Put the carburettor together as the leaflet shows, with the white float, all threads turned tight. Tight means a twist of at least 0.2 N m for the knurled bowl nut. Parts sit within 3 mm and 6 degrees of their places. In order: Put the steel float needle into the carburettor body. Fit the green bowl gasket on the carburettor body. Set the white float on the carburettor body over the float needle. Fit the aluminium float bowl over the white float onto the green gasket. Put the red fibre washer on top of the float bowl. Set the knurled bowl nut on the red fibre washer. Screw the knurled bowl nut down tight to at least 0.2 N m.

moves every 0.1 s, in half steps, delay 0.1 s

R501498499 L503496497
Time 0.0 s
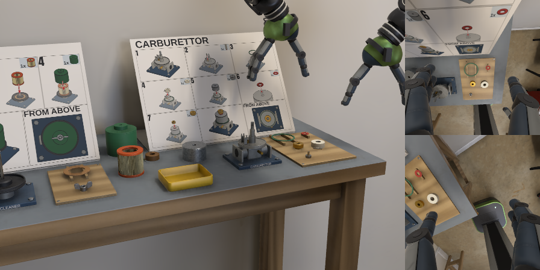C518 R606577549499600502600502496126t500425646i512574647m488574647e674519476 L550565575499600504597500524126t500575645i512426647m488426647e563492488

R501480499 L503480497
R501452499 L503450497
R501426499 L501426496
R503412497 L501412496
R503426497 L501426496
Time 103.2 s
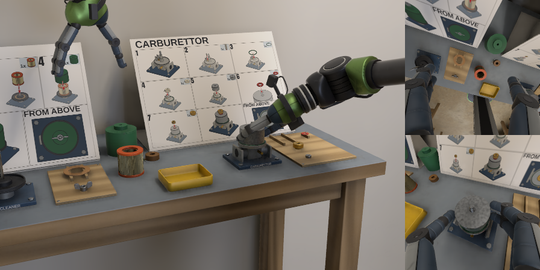C518 R530591531443562555569500572063t500459645i512540647m488540646e624526450 L439549524498600503583500556126t500575645i512426647m488426647e483494446

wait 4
R501500501
hold
hold
R501498499
hold
hold
R503474497
R504452499499500499500
R514438509493504496500
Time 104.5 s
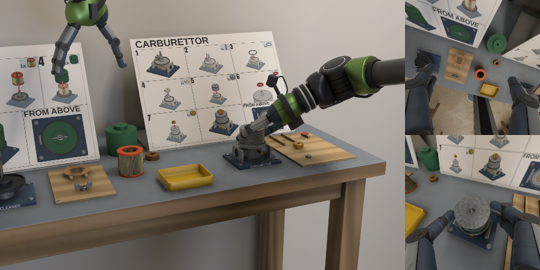C518 R530590531443562555569500572063t500459645i512540647m488540646e624526450 L439549524498600503583500556126t500575645i512426647m488426647e483494446

R525440523485508490500
R548452549470516481500
R567468571459522473500t500504500i500496500m500496500
R583486587452526468500t500512500i500488500m500488500
R591500593449528466500t500512500i500488500m500488500
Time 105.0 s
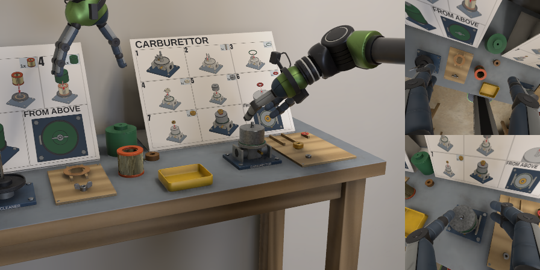C518 R536580538453573549574503567062t500460645i512539647m488539646e622526451 L439549524498600503583500556126t500575645i512426647m488426647e483494446

R594512593449528466500t500512500i500488500m500488500
R594520593449528466500t500502500i500498500m500499500
R592530591449528466500t500505499i500496499m500496499
R587536588451526467500t500501500i500499500m500498500
R578542580455524471500t500505499i500496499m500496499
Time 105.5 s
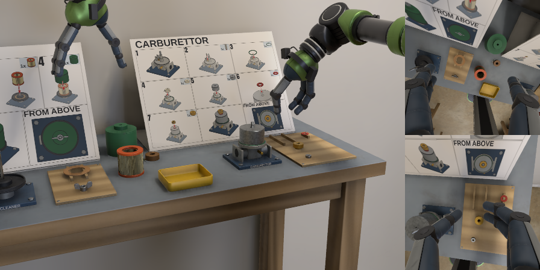C518 R555584557481595525587504550037t500473645i512527647m488527646e613524472 L439549524498600503583500556126t500575645i512426647m488426647e483494446

R567546569462520476500t500502500i500497500m500498500
R549546547473516481500i500498500
R532542530485510487500t500505499i500496499m500496499
R518528513t500500501i500499500m500500501
Rt500503500i500497500m500498500
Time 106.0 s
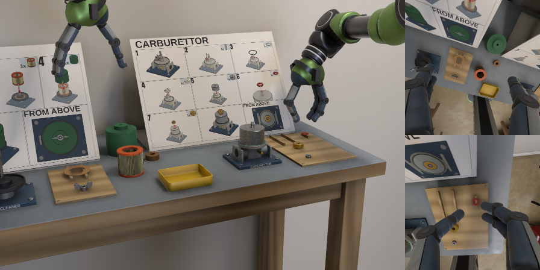C518 R568593570499600501593500537029t500477645i512523646m488524646e608516495 L439549524498600503583500556126t500575645i512426647m488426647e483494446

R501502499500500500500t500498501i500500501m500499501
hold
hold
hold
hold
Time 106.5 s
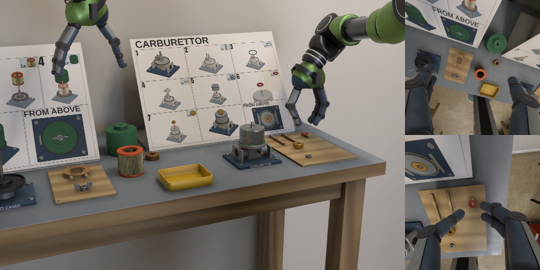C518 R569595571500600500593500536027t500477645i512522647m488522647e608515497 L439549524498600503583500556126t500575645i512426647m488426647e483494446

R500522500
R499542501
R497550500500498500500
R499538499
R500522497
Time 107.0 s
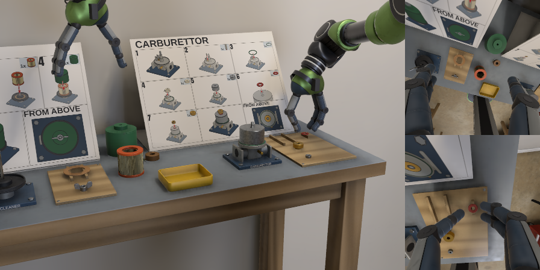C518 R568601571500600500593500536028t500477646i512522647m488522647e607514500 L439549524498600503583500556126t500575645i512426647m488426647e483494446

hold
hold
Rt500504500i500496500m500496500
Rt500510500i500495500m500495500
Rt500505500i500495500m500495500
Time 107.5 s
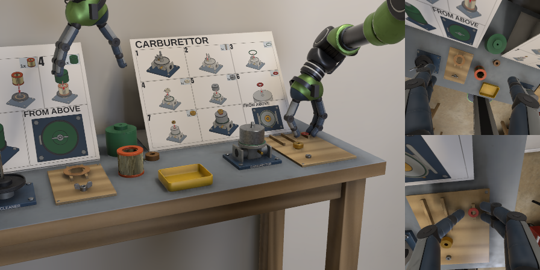C518 R568603571500600500593500537026t500477646i512521647m488521647e607513501 L439549524498600503583500556126t500575645i512426647m488426647e483494446

Rt500505500i500495500m500495500
Rt500504500i500495500m500495500
Rt500503499i500498499m500498499
Rt500504499i500498499m500498499
Rt500504499i500497499m500497499
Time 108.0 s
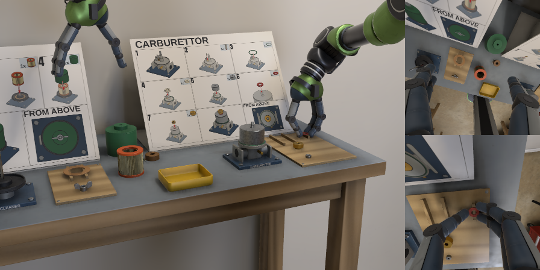C518 R568603571500600500593500537012t500485646i512514647m488514647e607513501 L439549524498600503583500556126t500575645i512426647m488426647e483494446

hold
hold
hold
R499484496
R492466489500498500500
R472444471501490501500
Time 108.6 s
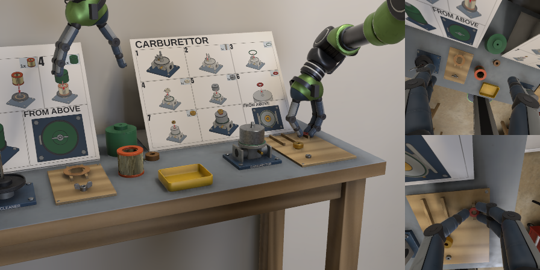C518 R568603571500600500593500537010t500486645i512514646m488514646e607513501 L439549524498600503583500556126t500575645i512426647m488426647e483494446

R451432450501482501500
R430428429499476501500
R417428416497472500500
R410432411497472500500
R408436409499470501500
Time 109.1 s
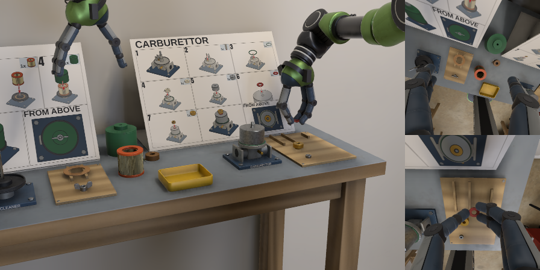C518 R556589559500600500587500550010t500486645i512514646m488514646e605518489 L439549524498600503583500556126t500575645i512426647m488426647e483494446

R405444406499470501500
R405450406499470501500
R408460406497470500500
R413472414496472501500
R431494430497478503500
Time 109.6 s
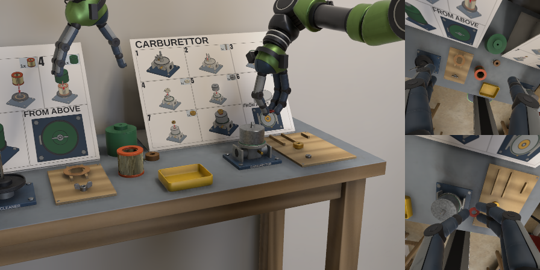C518 R539579542500600499576501565010t500486645i512514646m488514646e601520482 L439549524498600503583500556126t500575645i512426647m488426647e483494446

R451510450499486501500
R475516471499492501500
hold
hold
hold
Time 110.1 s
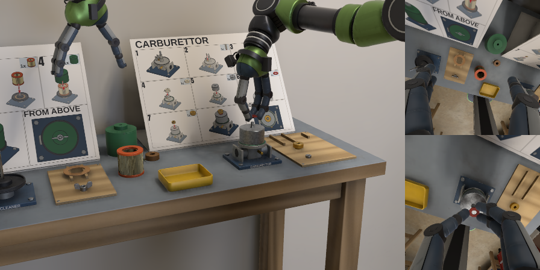C518 R529580532500600498568502573010t500486645i512514646m488514646e598520480 L439549524498600503583500556126t500575645i512426647m488426647e483494446

R501498499
hold
R501500499
R500506497503500500500
R500510497506500500500
R500512497507500499500
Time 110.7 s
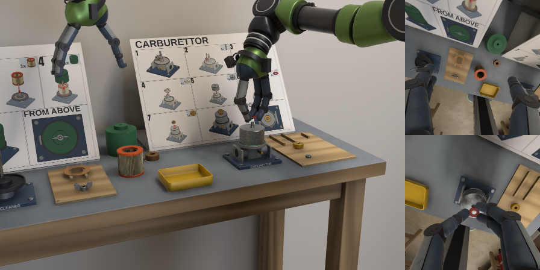C518 R529581532499600498568502573010t500486645i512514646m488514646e598520480 L439549524498600503583500556126t500575645i512426647m488426647e483494446

R500508497507500499500
hold
hold
R503500497
hold
hold
